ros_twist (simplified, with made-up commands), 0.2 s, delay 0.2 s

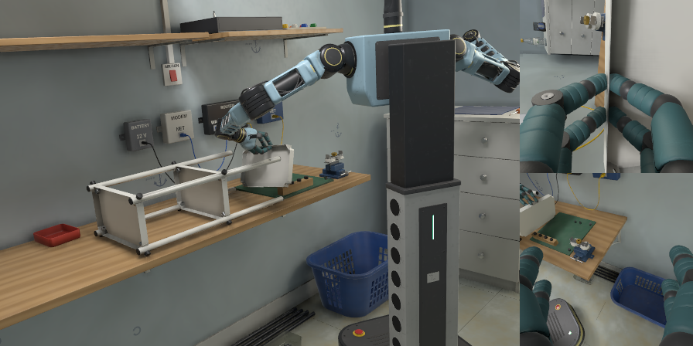R 424 -380 1241, 47 75 -46, 82 -57 -9, 112, tips 19 -66 131, 19 66 131, -19 66 131, -19 -66 131. L 423 358 993, 34 -83 -45, -31 35 -88, 0, tips 19 7 130, 19 -5 130, -19 -5 130, -19 6 131. Base. Camera -1434 937 1346, 93 -27 -23, -30 -95 -8

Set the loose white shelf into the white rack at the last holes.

right_twist: {linear: {x: 0.000, y: 0.000, z: 0.000}, angular: {x: 0.00, y: 0.00, z: 0.00}}
right_gripper: {position: 0.112}
right_thumb: {thumb_x: 0.000, thumb_y: 0.000, thumb_z: 0.000}
right_index: {index_x: 0.000, index_y: 0.000, index_z: 0.000}
right_middle: {middle_x: 0.000, middle_y: 0.000, middle_z: 0.000}
right_ring: {ring_x: 0.000, ring_y: 0.000, ring_z: 0.000}
left_twist: {linear: {x: -0.050, y: 0.027, z: 0.032}, angular: {x: -0.23, y: -0.30, z: -0.01}}
left_gripper: {position: 0.000}
left_thumb: {thumb_x: 0.000, thumb_y: 0.000, thumb_z: 0.000}
left_index: {index_x: 0.000, index_y: 0.000, index_z: 0.000}
left_middle: {middle_x: 0.000, middle_y: 0.000, middle_z: 0.000}
left_ring: {ring_x: 0.000, ring_y: 0.000, ring_z: 0.000}
cmd_vel: {linear: {x: 0.000, y: 0.000}, angular: {z: 0.00}}
